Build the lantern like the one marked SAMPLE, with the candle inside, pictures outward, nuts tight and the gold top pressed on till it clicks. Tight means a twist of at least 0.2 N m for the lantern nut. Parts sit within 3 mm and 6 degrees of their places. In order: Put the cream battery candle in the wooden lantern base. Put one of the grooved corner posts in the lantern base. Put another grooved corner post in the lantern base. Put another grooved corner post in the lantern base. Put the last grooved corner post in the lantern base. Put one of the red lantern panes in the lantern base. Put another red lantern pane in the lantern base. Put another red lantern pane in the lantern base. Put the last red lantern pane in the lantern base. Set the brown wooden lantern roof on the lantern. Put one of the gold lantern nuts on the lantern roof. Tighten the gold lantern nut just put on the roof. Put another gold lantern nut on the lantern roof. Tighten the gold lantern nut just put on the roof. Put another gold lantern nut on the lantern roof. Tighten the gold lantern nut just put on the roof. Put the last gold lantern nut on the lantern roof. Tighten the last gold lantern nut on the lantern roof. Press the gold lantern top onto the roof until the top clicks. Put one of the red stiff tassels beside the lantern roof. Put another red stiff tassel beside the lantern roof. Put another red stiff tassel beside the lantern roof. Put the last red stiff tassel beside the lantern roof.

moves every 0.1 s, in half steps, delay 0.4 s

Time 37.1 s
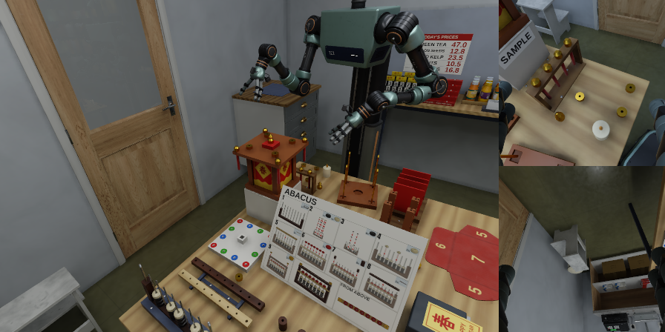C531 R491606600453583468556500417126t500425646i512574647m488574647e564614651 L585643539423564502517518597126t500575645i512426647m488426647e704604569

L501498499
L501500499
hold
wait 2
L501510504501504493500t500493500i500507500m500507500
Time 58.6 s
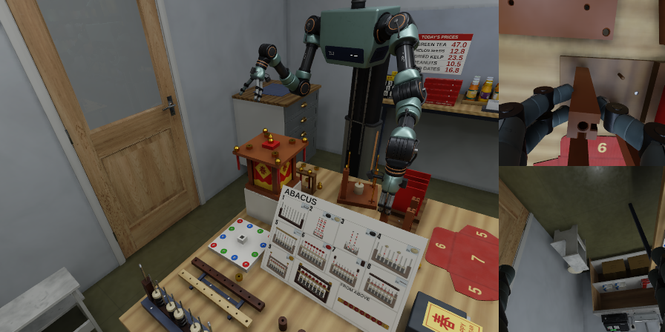C531 R491606600453583468556500417126t500425646i512574647m488574647e565614651 L608665437500600500562500579017t500518645i512484647m488483646e644589506

L511430565500422500500
L511428568500418500500
L511428571501414501500
L511430568501416501500
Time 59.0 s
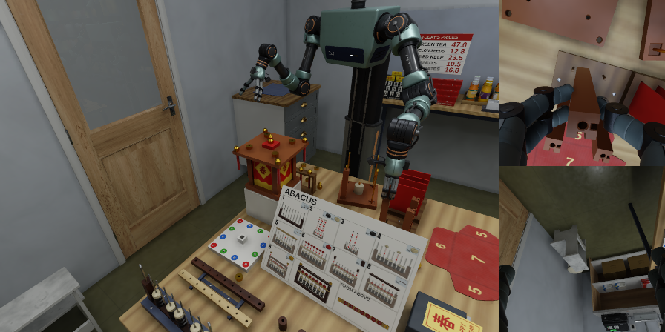C531 R492606600453583468556500417126t500425646i512574647m488574647e565614651 L609652444500600499538501592017t500518645i512484647m488483646e655592508

L511432568501416501500
L511434568500416500500
L511436565500418500500
L510440564500420500500
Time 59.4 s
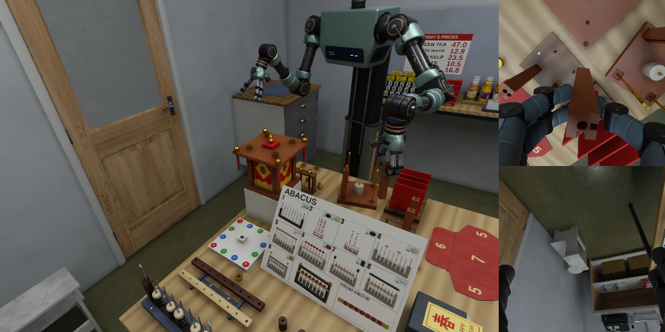C531 R492606600453583468556500417126t500425646i512574647m488574647e565614651 L612636459500600499473501596017t500518645i512484647m488483646e674590509

L510452558503430500500
L508466548503444500500
L507488530503464500500
L504500518501478501500
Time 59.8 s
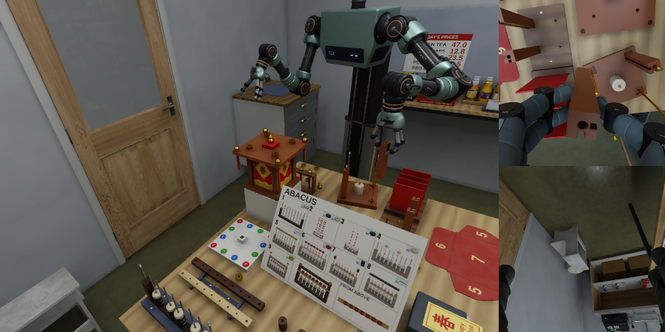C531 R492606600453583468556500417126t500425646i512574647m488574647e565614651 L614623473501600498424502565017t500518645i512484647m488483646e684582506

L503502508
L501498504500498500500
hold
hold
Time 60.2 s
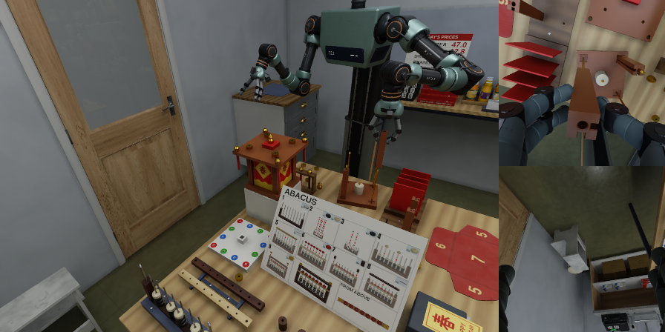C531 R492606600453582468556500417126t500425646i512574647m488574647e565614650 L615620479501600500409501541017t500518645i512484647m488483646e688577505

L503498503499498501500
L503504506496492501500
L504508507494488503500
L504508507497490503500
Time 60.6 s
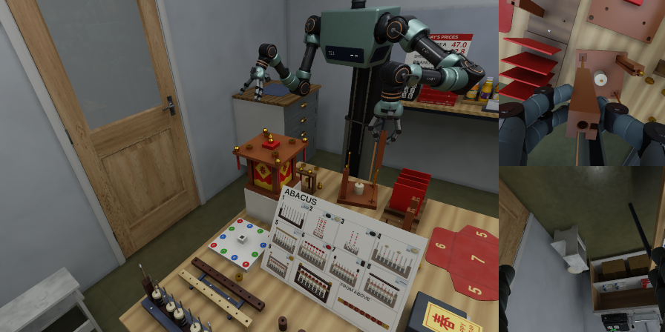C531 R492606600453583468556500417126t500425646i512574647m488574647e565614650 L615620480501600500408501539017t500518645i512484647m488483646e689576505

L504506504
L501506501
L500508503
L500506503
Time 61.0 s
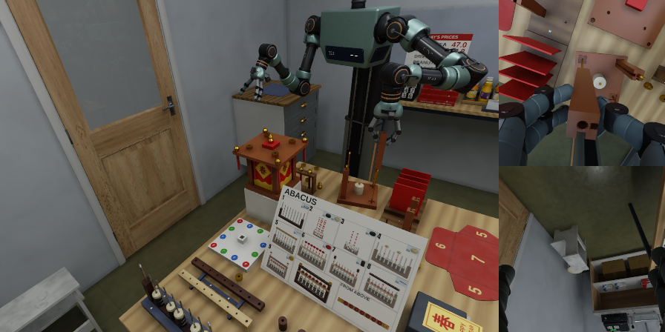C531 R492606600453583468556500417126t500425646i512574647m488574647e565614650 L615622480500600497406501534017t500518645i512484647m488483646e690575505

L503506503
L503504503
hold
hold
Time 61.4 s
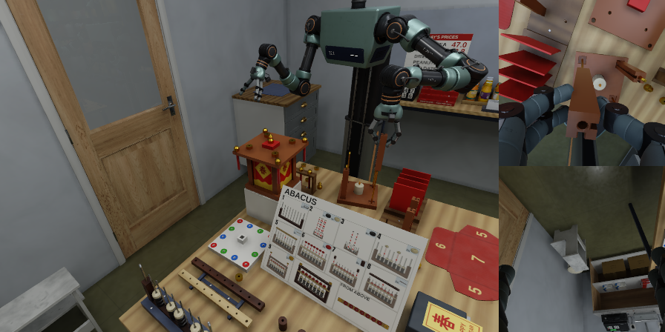C531 R492606600453583468556500417126t500425646i512574647m488574647e565614650 L615624480500600497406501533017t500518645i512484647m488483646e691576505

L501496504
L501498504
L501512504
L501530504
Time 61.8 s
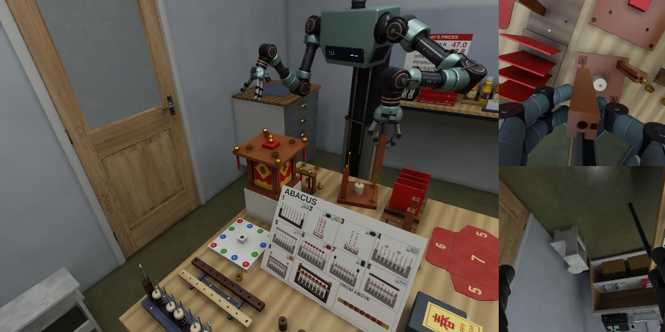C531 R492606600453582468556500417126t500425646i512574647m488574647e565614650 L615625480500600497406501533017t500518645i512484647m488483646e691576506

L503556503
L501578501
L500594503
L501594504
L501592504
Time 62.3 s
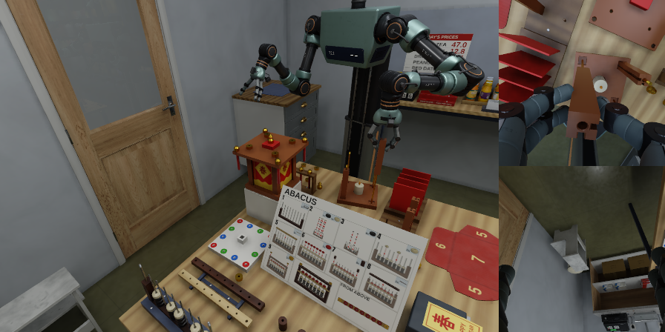C531 R492606600453583468556500417126t500425646i512574647m488574647e565614650 L615629480500600498406500533017t500518645i512484647m488483646e690579507

L501584504497500500500
L501568504
L501550504
L501530501
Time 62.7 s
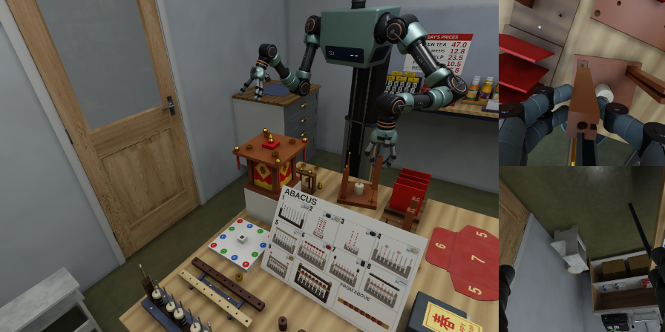C531 R492606600453583468556500417126t500425646i512574647m488574647e565614650 L615649480500600498406500533017t500518645i512484647m488483646e687593517

L501520501
L500514503
L500512503
L500506503
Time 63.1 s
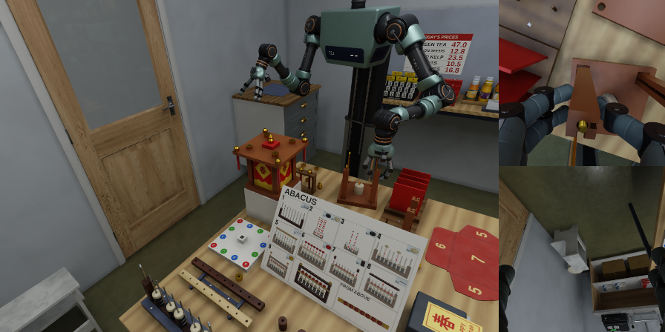C531 R492606600453583468556500417126t500425646i512574647m488574647e565614650 L615663480500600497406501533017t500518645i512485647m488483646e683601524

hold
hold
Lt500495499i500505499m500504499
L501498501t500499500i500501500m500501500
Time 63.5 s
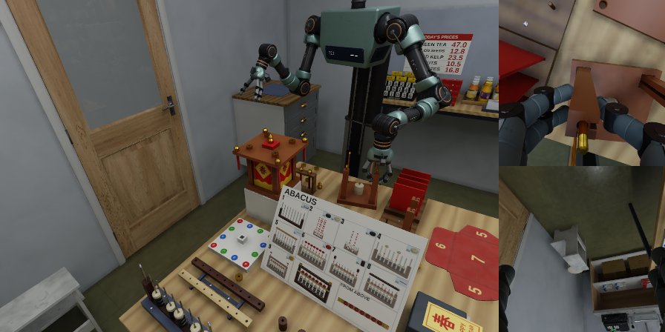C531 R492606600453583468556500417126t500425646i512574647m488574647e565614650 L615666480500600497406501533017t500518645i512485647m488483646e682603526

Lt500501500i500499500m500499500
Lt500502500i500497500m500497500
Lt500504500i500496500m500496500
Li500496500m500496500
Li500495500
L501490504i500497499
L501474504m500499500
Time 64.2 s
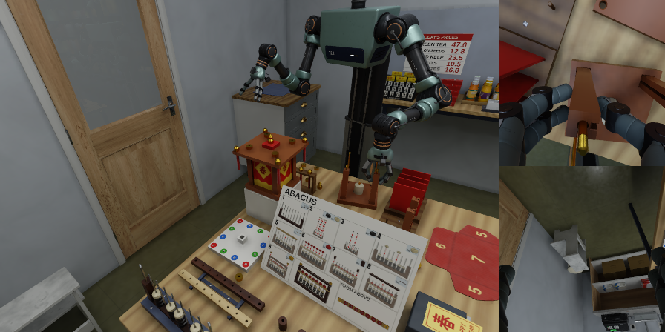C531 R492606600453583468556500417126t500425646i512574647m488574647e565614650 L615666480500600497406501533021t500520646i512482647m488481647e682603526

L501458501
L501444501
L501444499t500503500i500497500m500497500
L501456490499502501500
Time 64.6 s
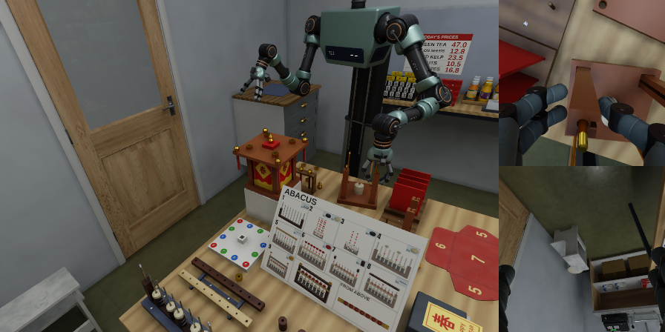C531 R492606600453583468556500417126t500425646i512574647m488574647e565614650 L615665480500600497406501533028t500523646i512478647m488478647e682603526

L503470475494504503500
L510484453490510504500
L524494434486516506500
L544500414482522510500
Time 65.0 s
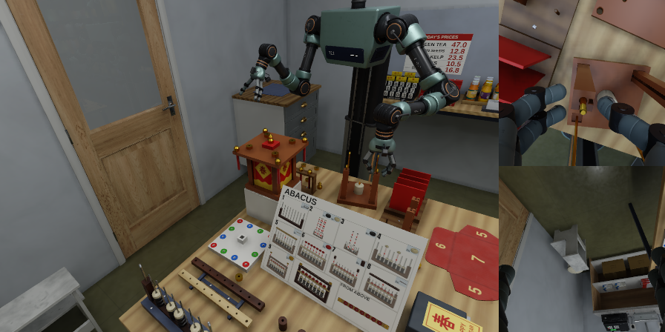C531 R492606600453582468556500417126t500425646i512574647m488574647e565614650 L615655480500600496406501533031t500524646i512476646m488477647e685598522

L558502405480524511500
L564502403479526513500
L557504410480524511500
L544508422483520511500
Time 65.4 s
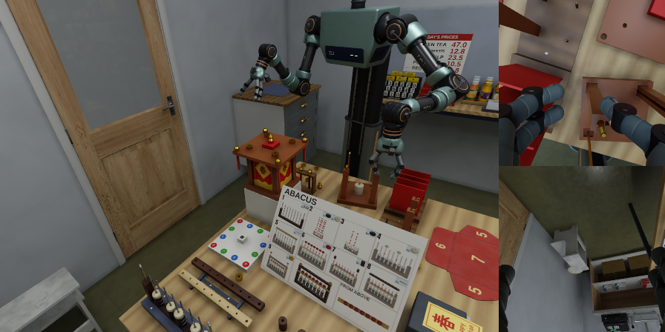C531 R491606600453583468556500417126t500425646i512574647m488574647e565614651 L618652468496599489409500541034t500526646i512475647m488475647e688591516

L527512442487516510500
L516520465492510506500
L506520486494504503500
L503510497
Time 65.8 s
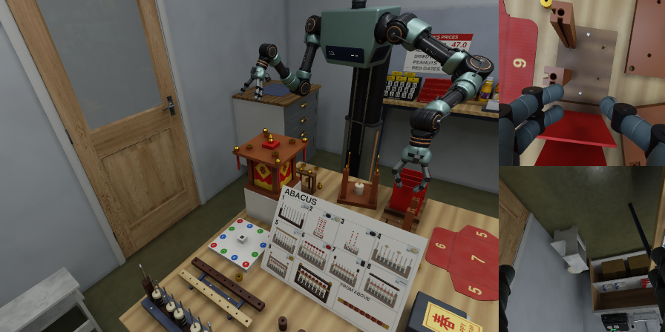C531 R492606600453582468556500417126t500425646i512574647m488574647e565614651 L631654448485596477417500557034t500526646i512475647m488475647e698574509

hold
L501496504500500500500
hold
hold
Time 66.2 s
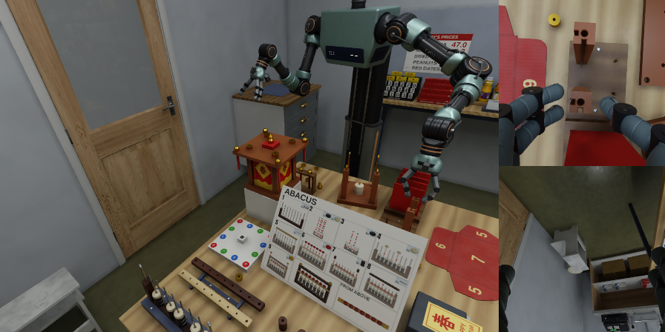C531 R491606600453583468556500417126t500425646i512574647m488574647e564614651 L633658440479594473421500562034t500526646i512475647m488475647e698576510

L500512503
L499526504500502500500t500495500i500504500m500504500
L499534504i500505500m500505500
L500532503t500495500i500505500m500505500
L501530504t500495500i500505500m500505500
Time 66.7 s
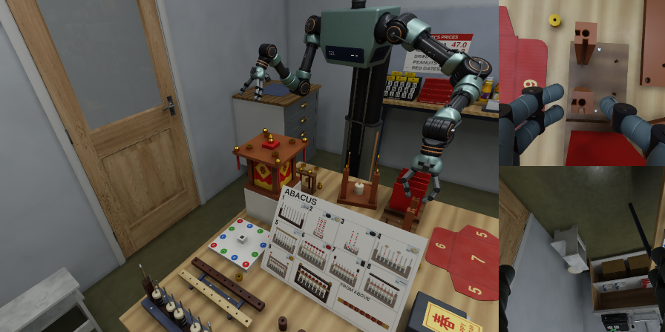C531 R492606600453583468556500417126t500425646i512574647m488574647e565614651 L633658440479594473421500562034t500526646i512475647m488475647e698576510

L500522503t500495500i500505500m500505500
L500510503t500495500i500505500m500505500
Lt500499500i500501500m500501500
L503498503t500495498i500503499m500503499
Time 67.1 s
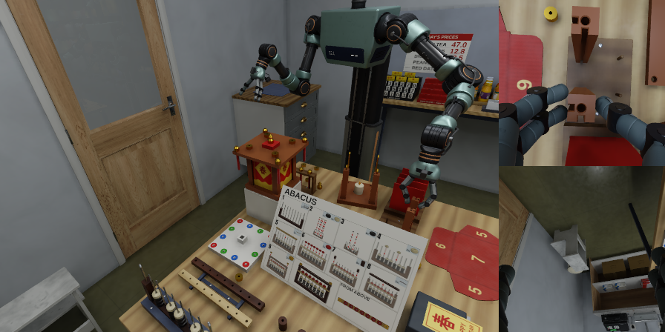C531 R492606600453583468556500417126t500425646i512574647m488574647e565614651 L633665441479594474422500562024t500521646i512480647m488480647e695583513

Lt500492497i500505498m500506498
Lt500490496i500507497m500508497
hold
Lt500490496i500508497m500508497
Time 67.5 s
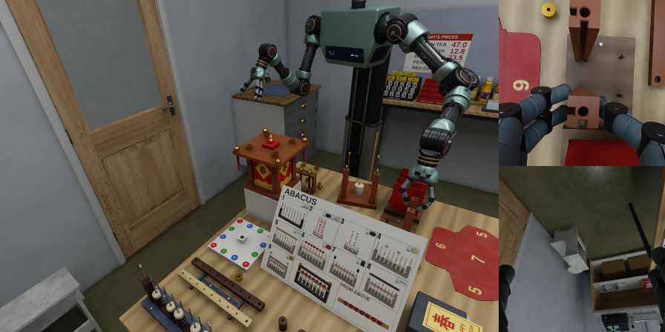C531 R492606600453582468556500417126t500425646i512574647m488574647e565614651 L633668441479594474422500562019t500518646i512482647m488482647e693586514

L501496501i500508498
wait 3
L500480503
L499462504
L496454507500504500500
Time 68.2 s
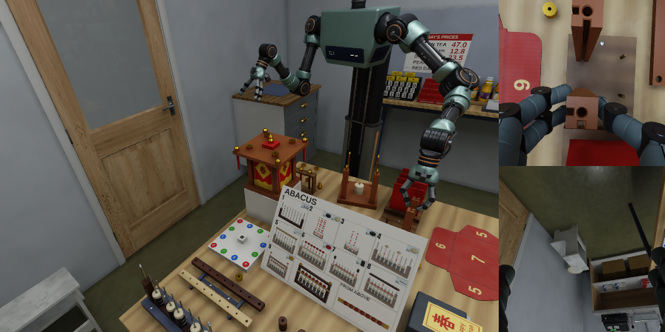C531 R492606600453583468556500417126t500425646i512574647m488574647e565614651 L633668440479594474422500562017t500517645i512483646m488483646e693586514

L489454517500508500500
L472450537499518501500
L455446556499530501500
L438446573499538501500
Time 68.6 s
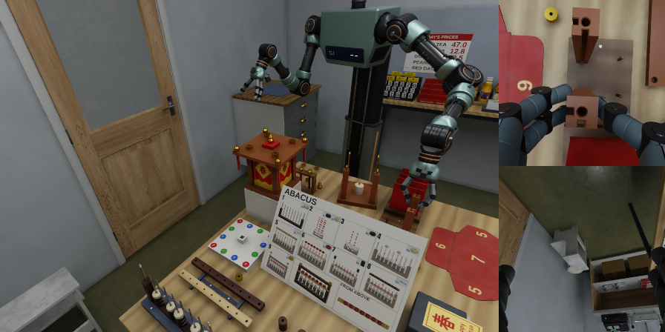C531 R492606600453583468556500417126t500425646i512574647m488574647e565614651 L633663440479594473422500563017t500517645i512483647m488483646e695583513

L431446580499542501500
L428444586500546503500
L432442588501546501500
L439442589500546500500
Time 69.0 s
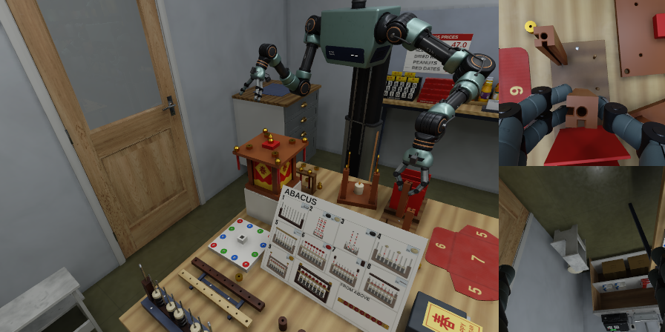C531 R492606600453582468556500417126t500425646i512574647m488574647e565614651 L626653449474594476433500574017t500517645i512483647m488483646e700573510

L447444592500548500500
L456444603501550499500
L466448607501548496500
L473448612501550496500
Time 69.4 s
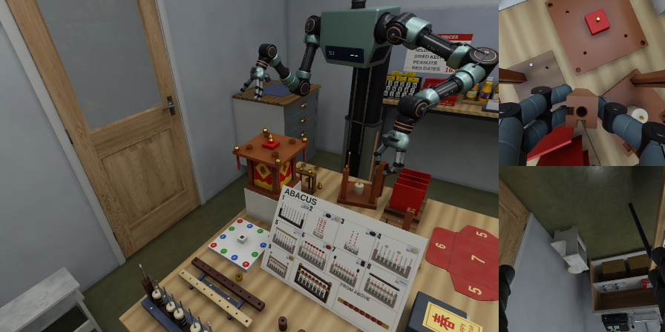C531 R492606600453583468556500417126t500425646i512574647m488574647e565614651 L611642466468593485460500592017t500517645i512483647m488483646e700567507

L481450612501548496500
L491450610500546497500
L498452603500544500500
L505462585501538501500
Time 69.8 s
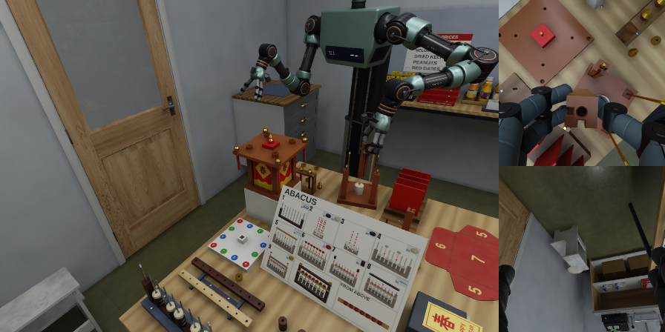C531 R492606600453583468556500417126t500425646i512574647m488574647e565614650 L602632487466594497494501600017t500517645i512483647m488483646e699567506

L508474568501528501500
L507488547500518503500
L504500527500510503500
L503502514501506501500
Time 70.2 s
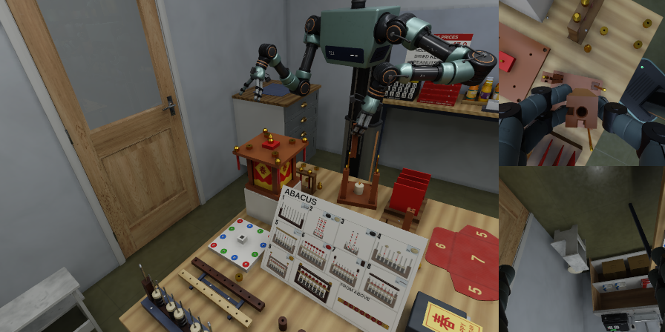C531 R492606600453583468556500417126t500425646i512574647m488574647e565614650 L599622509469595508527501596017t500517645i512483647m488483646e697569506

hold
hold
hold
L501500501
